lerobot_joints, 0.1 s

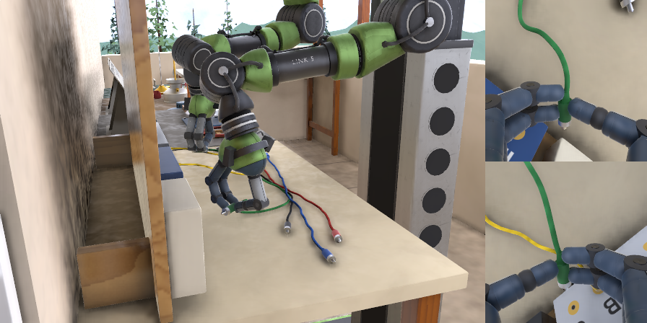R joints -23 -8 95 -15 -108 -37, 373 -104 92, 13 21 -97, 51 82 24, 5, tips 0 -16 126, 12 5 129, -12 8 129. L joints -5 -11 94 -22 -99 -52, 373 210 69, 13 -18 -97, -53 82 -22, 5, tips 0 10 126, 12 -10 130, -12 -12 131. Torso joints 837. Base. Camera 550 942 395, -25 -92 -30, -96 27 -3
{"right_j1.pos": -23.3, "right_j2.pos": -8.0, "right_j3.pos": 94.9, "right_j4.pos": -15.3, "right_j5.pos": -107.8, "right_j6.pos": -36.6, "right_grip.pos": 4, "right_thumb_x.pos": 0.0, "right_thumb_y.pos": -15.8, "right_thumb_z.pos": 126.3, "right_index_x.pos": 11.5, "right_index_y.pos": 4.6, "right_index_z.pos": 129.3, "right_middle_x.pos": -11.5, "right_middle_y.pos": 8.1, "right_middle_z.pos": 129.5, "left_j1.pos": -5.5, "left_j2.pos": -10.9, "left_j3.pos": 93.8, "left_j4.pos": -21.6, "left_j5.pos": -99.3, "left_j6.pos": -51.8, "left_grip.pos": 4, "left_thumb_x.pos": 0.0, "left_thumb_y.pos": 10.4, "left_thumb_z.pos": 125.8, "left_index_x.pos": 11.5, "left_index_y.pos": -10.3, "left_index_z.pos": 130.4, "left_middle_x.pos": -11.5, "left_middle_y.pos": -12.3, "left_middle_z.pos": 130.9, "t1.pos": 836.7, "forward.pos": 0.0, "left.pos": 0.0, "turn_left.pos": 0.0}

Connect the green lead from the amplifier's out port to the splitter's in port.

{"right_j1.pos": -27.0, "right_j2.pos": -6.5, "right_j3.pos": 93.6, "right_j4.pos": -15.7, "right_j5.pos": -102.8, "right_j6.pos": -43.6, "right_grip.pos": 0, "right_thumb_x.pos": 0.0, "right_thumb_y.pos": -2.5, "right_thumb_z.pos": 118.5, "right_index_x.pos": 11.5, "right_index_y.pos": -6.9, "right_index_z.pos": 122.0, "right_middle_x.pos": -11.5, "right_middle_y.pos": -3.3, "right_middle_z.pos": 122.4, "left_j1.pos": -10.8, "left_j2.pos": -11.0, "left_j3.pos": 94.6, "left_j4.pos": -21.2, "left_j5.pos": -94.3, "left_j6.pos": -58.4, "left_grip.pos": 0, "left_thumb_x.pos": 0.0, "left_thumb_y.pos": -2.2, "left_thumb_z.pos": 117.2, "left_index_x.pos": 11.5, "left_index_y.pos": 2.1, "left_index_z.pos": 123.0, "left_middle_x.pos": -11.5, "left_middle_y.pos": 0.2, "left_middle_z.pos": 123.8, "t1.pos": 836.7, "forward.pos": 0.1, "left.pos": 0.1, "turn_left.pos": 0.0}
